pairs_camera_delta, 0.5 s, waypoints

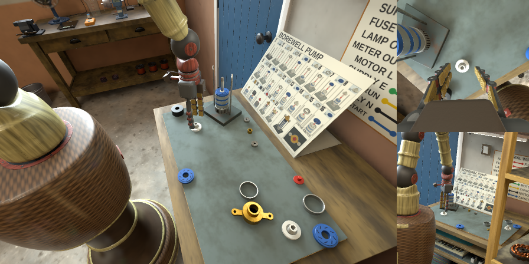R -13 -55 732, 8 69 72, -30 71 -64, 65. Base. Camera 555, -8 -69 -72

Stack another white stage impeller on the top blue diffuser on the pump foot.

position x=+4 y=+15 z=+19 grip=-34 | base forward=+0 left=-1 turn_left=+0.0
